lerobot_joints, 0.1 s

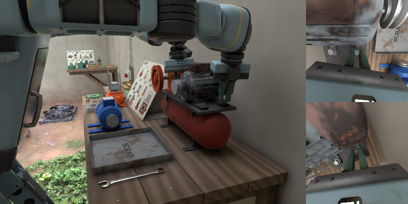R joints 107 9 -97 42 -78 78 -42, 651 -101 194, 1 18 -98, 96 -28 -4, 14. L joints 116 18 -111 72 -71 67 -56, 576 74 194, 0 -18 -98, -96 26 -5, 14. Torso joints 465. Base. Camera 185 -695 378, 32 91 -26, 94 -34 -2
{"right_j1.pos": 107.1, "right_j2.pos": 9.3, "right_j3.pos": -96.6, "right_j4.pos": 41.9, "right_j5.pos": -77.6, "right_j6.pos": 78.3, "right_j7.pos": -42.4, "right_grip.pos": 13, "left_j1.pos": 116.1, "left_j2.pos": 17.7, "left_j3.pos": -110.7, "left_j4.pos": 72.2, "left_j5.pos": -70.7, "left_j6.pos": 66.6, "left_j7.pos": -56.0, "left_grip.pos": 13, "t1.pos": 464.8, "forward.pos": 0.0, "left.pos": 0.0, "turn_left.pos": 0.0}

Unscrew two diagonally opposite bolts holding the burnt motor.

{"right_j1.pos": 106.7, "right_j2.pos": 8.8, "right_j3.pos": -96.0, "right_j4.pos": 41.1, "right_j5.pos": -78.1, "right_j6.pos": 78.8, "right_j7.pos": -57.8, "right_grip.pos": 0, "left_j1.pos": 117.5, "left_j2.pos": 17.5, "left_j3.pos": -113.3, "left_j4.pos": 72.6, "left_j5.pos": -68.7, "left_j6.pos": 65.2, "left_j7.pos": -41.8, "left_grip.pos": 0, "t1.pos": 465.6, "forward.pos": 0.0, "left.pos": 0.0, "turn_left.pos": 0.0}
